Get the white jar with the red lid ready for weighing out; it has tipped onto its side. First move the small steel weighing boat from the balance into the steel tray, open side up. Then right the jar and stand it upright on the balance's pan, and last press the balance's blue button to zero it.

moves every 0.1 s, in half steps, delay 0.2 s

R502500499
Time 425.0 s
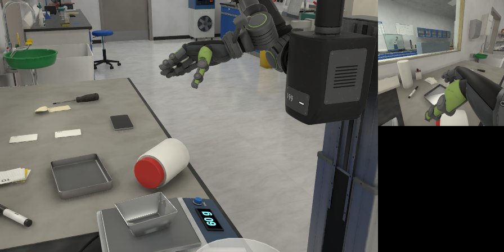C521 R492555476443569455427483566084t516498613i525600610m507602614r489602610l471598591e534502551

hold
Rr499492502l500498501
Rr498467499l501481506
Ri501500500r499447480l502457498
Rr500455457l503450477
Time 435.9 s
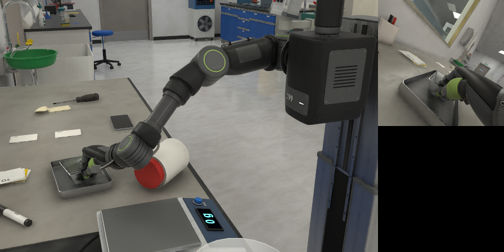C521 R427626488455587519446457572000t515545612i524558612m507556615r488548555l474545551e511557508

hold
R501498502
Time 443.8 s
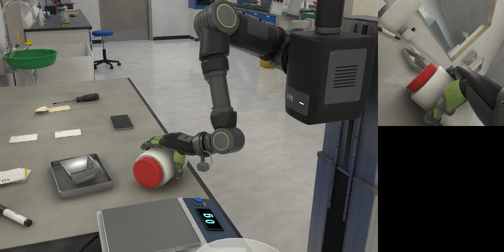C521 R478620493455585528425447540084t516494612i526614601m507609611r489609606l470600589e515529509

Rt500504502l500499500
Rl500500501
Rt500504500i499498501m500497501l500501500
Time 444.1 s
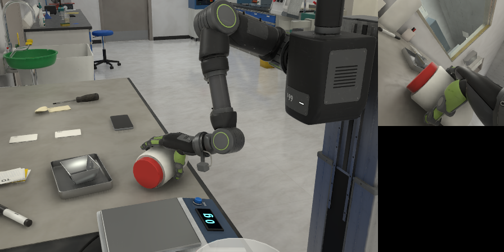C521 R478620493455585528425447540084t516495612i526614601m507609611r489609606l470600589e515529509

Rt500522500i499492504m500492502r500497501
Rt502540497i499485506m500487503r500494502l500499500
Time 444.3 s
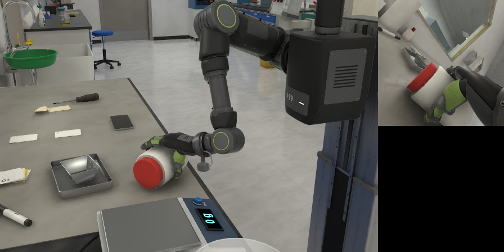C521 R479620493455585528425447540084t516495613i525614601m507609611r489609606l470601588e515529509

Rt502545494i499483506m500484503r500493503
Rm500483503l500498501
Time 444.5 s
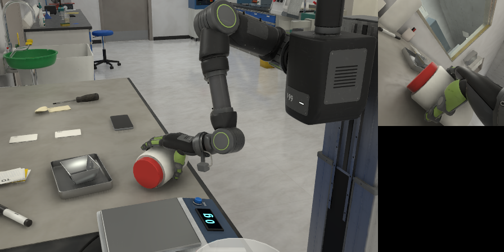C521 R479620493455585528425447540084t516499612i525610603m507609611r489609606l470602588e515529509

Rl500496502
Rr500492503
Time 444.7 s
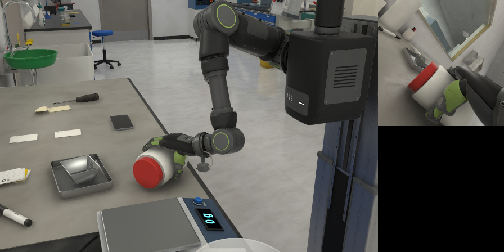C521 R479620493455585528425447540084t516500612i524608604m506609611r488609606l470601588e515529509

hold
Rl500498502
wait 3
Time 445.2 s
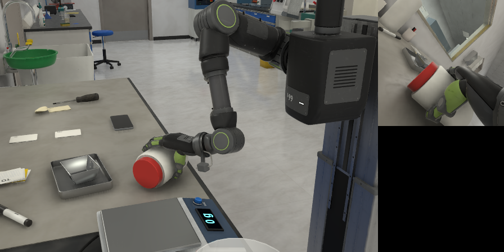C521 R479620493455585528425447540084t516500612i524608604m506609611r488608606l470601588e515529509

R501498502
hold
hold
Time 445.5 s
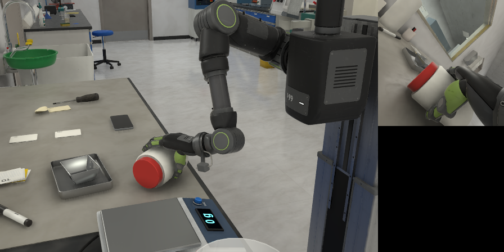C521 R479620493455585528425447540084t516500612i524608604m506609611r488608606l470601589e515529509

R502482499
R500466497498500501500
R501444492495500504500t502544494i500488504r501494502
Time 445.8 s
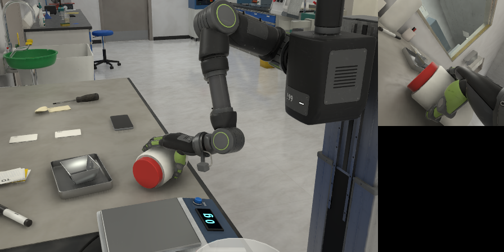C521 R479620493456585528425448540084t516499612i524608604m506609611r488608606l470601589e515528509

R505428486491498505500
R504414479481494505500
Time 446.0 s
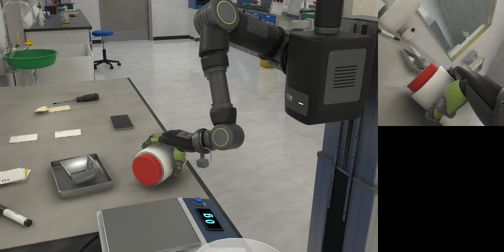C521 R478615493455585527425448541084t516499613i524607604m506608611r488608606l470600589e516525511

R503408472469490506500
R503414465459488509500
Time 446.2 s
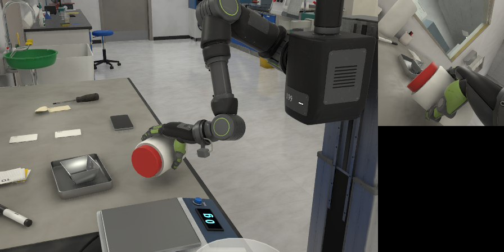C521 R478608491454586521425449543084t516499613i524607604m506608611r488608606l470600589e518519515

R504424456453486511500
R503434449451486513500
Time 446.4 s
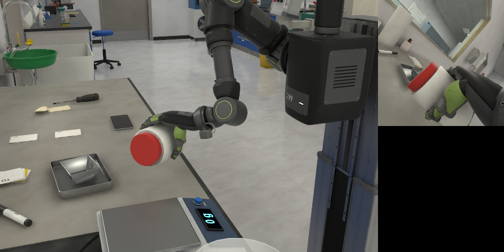C521 R478599487451587507425453546084t516499613i524608604m506608611r488608606l470600589e521513522

R502444440451486513500
R502454435453486511500
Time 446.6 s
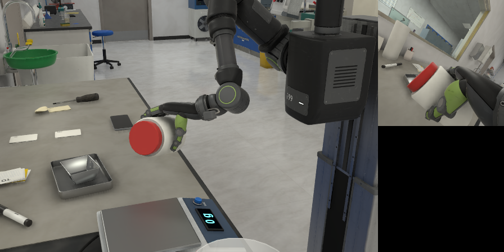C521 R478593482447585490424458550084t516499613i524608604m506608611r488608606l470600589e522510527

R503464429450486511500
R502472425450486511500
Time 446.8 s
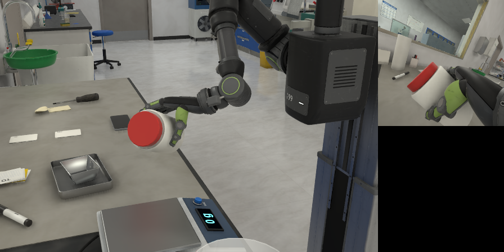C521 R478589475445580474423464553084t516499613i524608604m506608611r488608606l469600589e523509529

R501482423450486511500
R501488420450484511500
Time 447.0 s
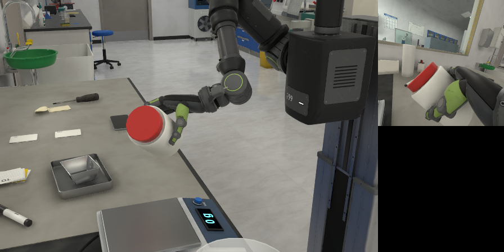C521 R478586468444572459422471555084t516499613i524608604m506608611r488608606l469601589e522510529

R501494420450484511500
R502498422451484513500
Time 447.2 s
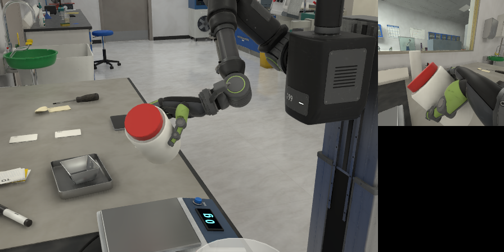C521 R478585459444562444420477555084t515499613i524608604m506608611r488608606l469601589e520512526

R501502420449486512500
R501504420449486512500t502544494i501489503l501498501
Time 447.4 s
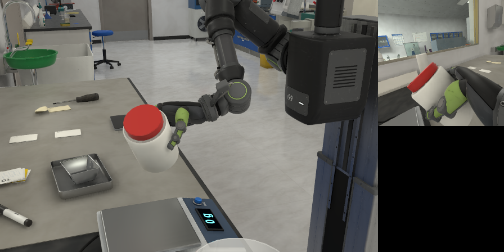C521 R478584451446549432418484554084t515500613i524608604m506609611r488608606l469601589e518516523

R501504418450486511500
R501506418453486511500
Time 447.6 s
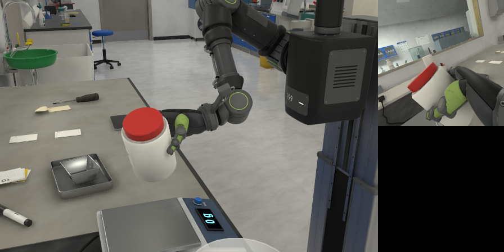C521 R477584443447534422416490553084t515500612i524608604m506609611r488608606l469601589e516521518

R502508415456486512500l501496502
R501510420466490509500
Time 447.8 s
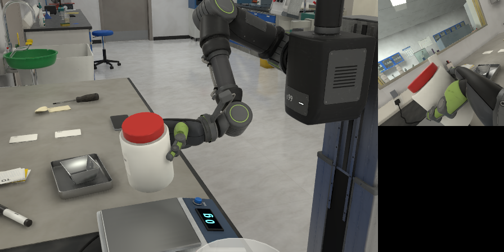C521 R477585434450519415413495550084t514500612i524608604m506609611r488609606l470601588e514527513

R502512428478494507500
R503516439488496504500
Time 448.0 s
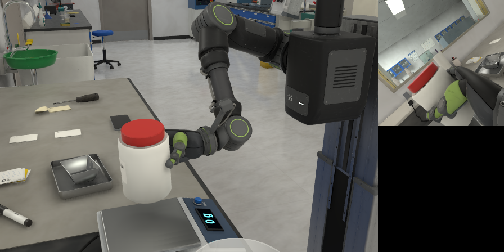C521 R477586426453507412412499547084t514500612i524608604m506609611r488609606l470601588e514534507

R503520452494498502500t505544494m501483503
R502522470
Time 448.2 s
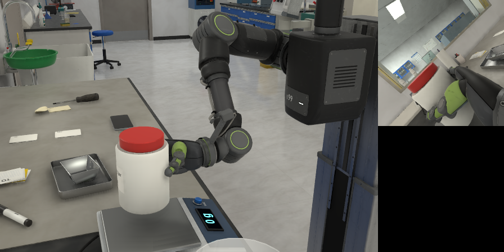C521 R477587419455501411411500545084t514500612i524608604m506609611r488609606l470601588e515538503

R502520486e500532490
R503512498
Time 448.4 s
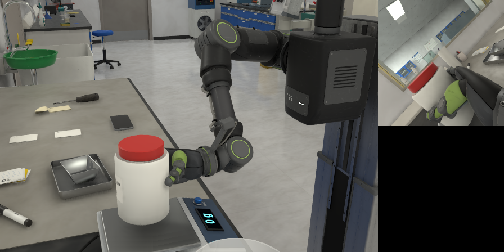C521 R477590415455500411411501545084t514500612i524608604m506609611r488608606l470601588e516542500

hold
hold
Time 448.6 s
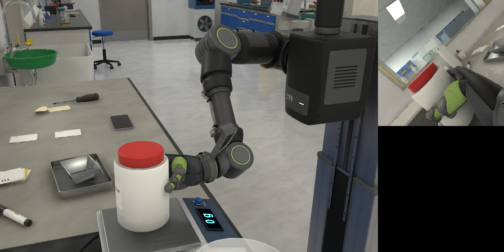C521 R477592415455500411411501545084t515500612i524608604m506609611r488608606l470601588e516545500

R503498500
Rt505543494i500490503l500496503
hold
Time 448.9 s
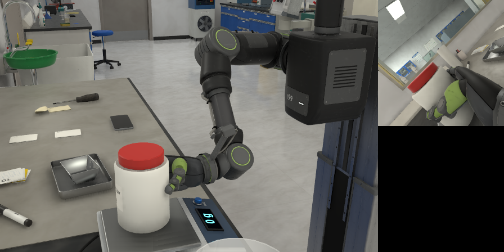C521 R477592415455500411411500545084t515500612i524608604m506609611r488608606l470601588e516545500

R502498503
R504502502r501493503l500497502
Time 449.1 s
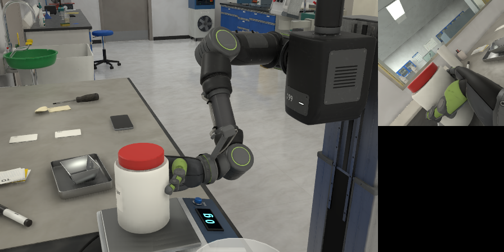C521 R477592415455501411411500545084t515500612i524608604m506609611r488608606l469601589e516545500

R504506502
R506508501
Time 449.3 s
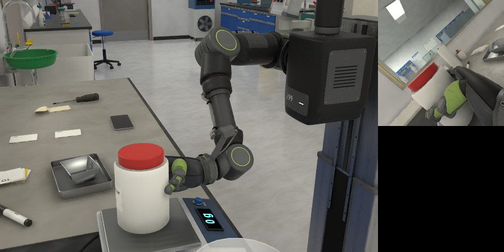C521 R477592415455501411411500545084t516500613i524608604m506609611r488608606l469600589e516545499

R504508502
R506508501
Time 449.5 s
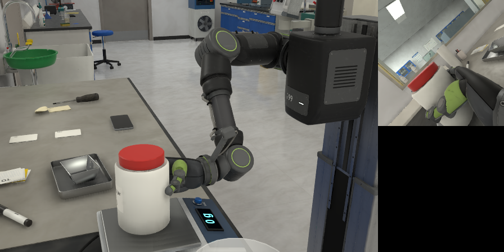C521 R478593415455501411411500545084t516500612i524608604m506609611r488608606l469600589e516546499

R504508502
R507510502e495518504
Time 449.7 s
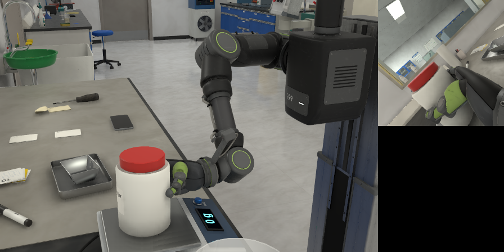C521 R478595415455501411411500545084t516500612i524608604m506609611r488608606l469600589e516547499

R503496500500500500500t502543494r501492503l501498501e498502501
R501494502e503490498
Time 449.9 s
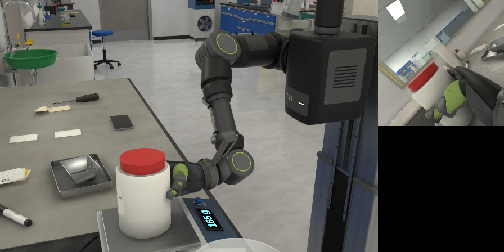C521 R478595415455500411411500545084t517500612i524608604m506609611r488608606l469601589e516548499

Re503490498
hold
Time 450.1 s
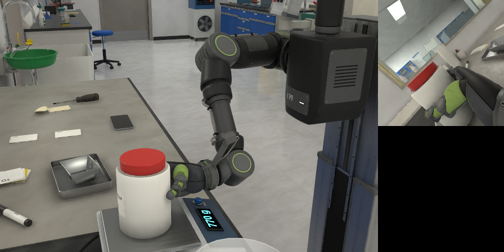C521 R478595415455501411411500545084t517500612i524608604m506609611r488608606l470601589e516547499

Rt502543495l500497502
hold
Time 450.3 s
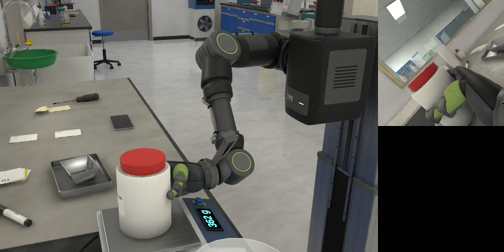C521 R478595415455501411411500545084t516500612i524608604m506609611r488608606l470601589e516547499

R501498502t502539496i500491503m501485503r500493503
R502498503t501518501i500496502m500493502r500497501l500499501
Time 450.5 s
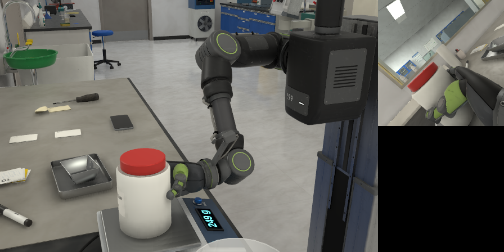C521 R478595415455501411411500545084t516499612i524608604m506609611r488608606l470601589e516547499

Rt500500499i500501500m500501500r501500500l500500499
Rt500499499i500501499m500501499r500501499l500501499
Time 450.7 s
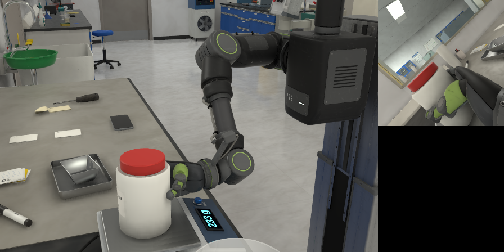C521 R478595415455501411411500545084t516499612i524608604m506609611r488608606l469601589e516547499

Rt500499499i500501499m500502499r500502499l500502499
Rt501499498m500503498r500503498
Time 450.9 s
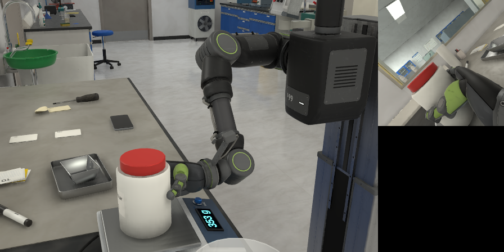C521 R478595415455501411411500545084t515498612i524609604m506609611r488609606l469601588e516547499

R503498500t501497498m500504497r500505497l500503498
R507498512t501488497i501503499m500507495r500506496l497510491
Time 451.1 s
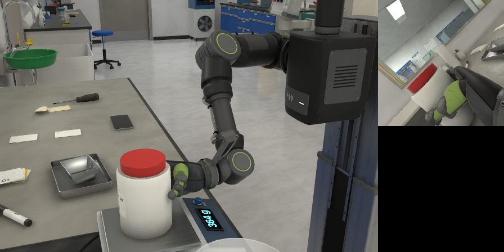C521 R478595415455500411411500545084t515496611i524609603m506610610r488610605l469602588e516547499

R515500526t500486496i501504498m501505496l498509492
R525500544506498501500t500490498i501505498r500503498l498506495
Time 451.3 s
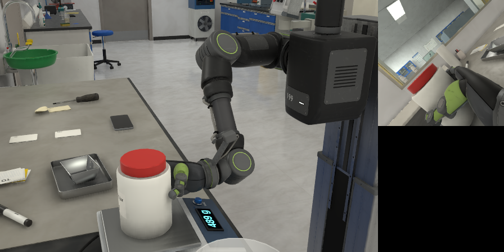C521 R478595415455500411411500545084t516494610i524609603m506613608r488613603l469603587e516546499

R534498560510494503500
R536496558523488507500i500502499
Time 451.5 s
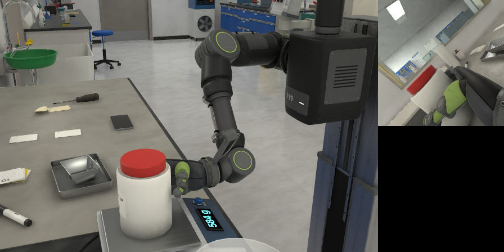C521 R480595418455501411411500545084t516485608i525612602m506616606r488616601l467610581e515544501

R533496545537482512500
R529496533548478516500
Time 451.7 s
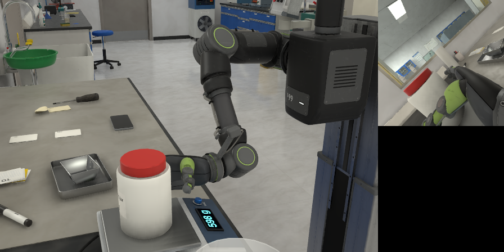C521 R483595425457504410410497543084t516482607i525615601m507617605r488616601l467610581e514540504

R528498526552476518500
R528498523552476515500
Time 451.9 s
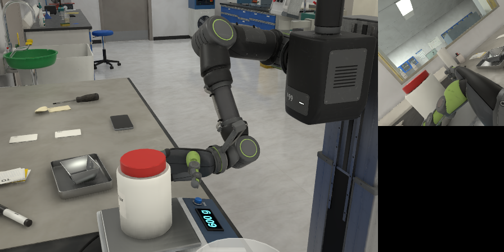C521 R486595429463515409407487536084t516482607i525615600m507617605r488616601l467610580e514534507

R529498521552476515500
R529498521552476515500
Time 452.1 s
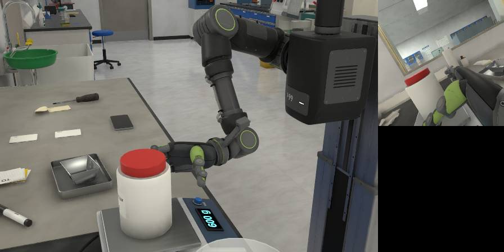C521 R489595431469529410406476525084t516482607i525615600m507617605r488616601l467610580e516527508

R530498519551476516500
R531498517551476516500
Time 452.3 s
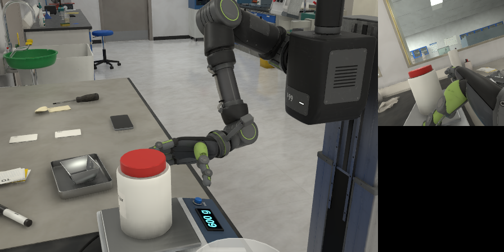C521 R492596433474544414406468512084t516482607i525615600m507617605r488616601l467610580e519521510

R532500515551476516500
R534500514552476515500
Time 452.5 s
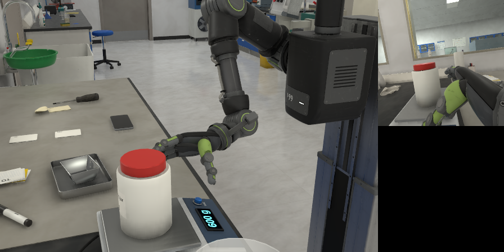C521 R495596436478557421407462498084t516482607i525615600m507617605r488616601l467610580e523515511

R535500513552476515500
R537500514543480512500
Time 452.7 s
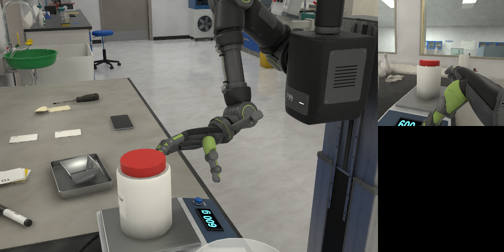C521 R498596438481569430410458484084t516482607i525615600m507617605r488616601l467610580e528510511

R539504518532484508500
R528504513519492505500
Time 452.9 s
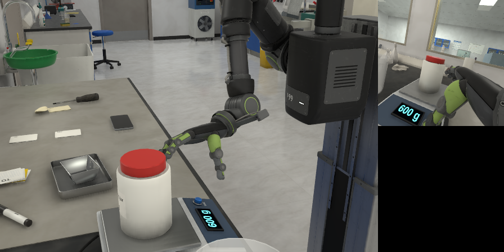C521 R501597439482579441414458470084t516482607i525615600m507617605r488616601l467610580e534505512

Re508494504
R503500500
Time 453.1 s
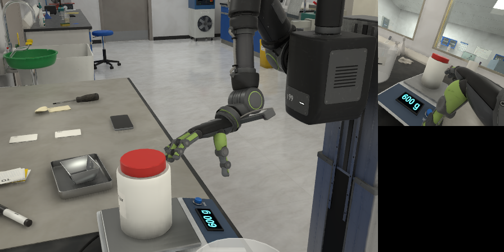C521 R505597441483584448417459462084t516482607i525615600m507617605r488616601l467610580e537503511

hold
hold
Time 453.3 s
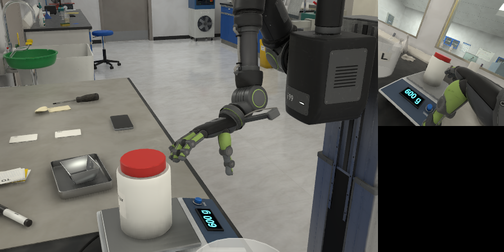C521 R506597442482585450418459460084t516482607i525615600m507617605r488616601l467610580e537503512

Rt501501500i500501500
Rt520511504i501504498m500503499r500501499
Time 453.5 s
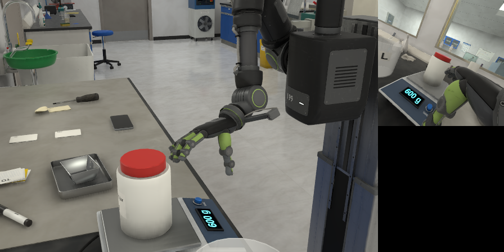C521 R506597442482585450418459461084t516482607i525615600m507617605r488616601l467610580e537503512

Rt547540500i502509494m499508497r499505497
Rt556569484i503513489m499518491r497509494l497501499
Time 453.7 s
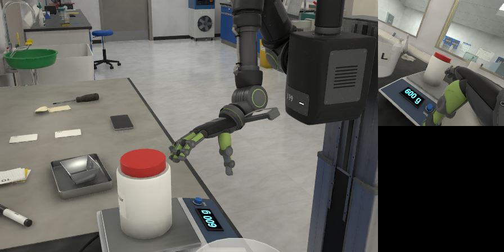C521 R506597442482585450418459461084t520484608i525616600m507617605r488617601l467610580e537503512

Rt533588466m498519489r495510493l494501498
Rt497579461i502507493m499513491r495511490l492502497
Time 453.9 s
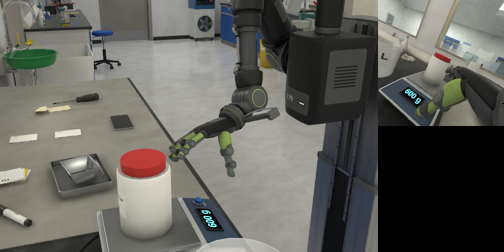C521 R506597442482585450418459461084t560514609i527623595m506626602r487621598l466611580e537503512

Rt483549474i501504496m499506495
Rt481523488i500501499m500503497r498503497
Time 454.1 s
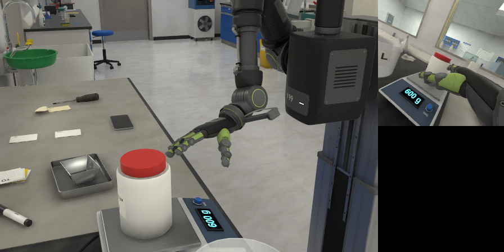C521 R506597442482585450418459461047t576570581i528629589m505638594r484628593l462611579e537503512

Rt492503501i497491509m499491507r499497503
Rt492490509i492465523m499456519r500475515l501490508
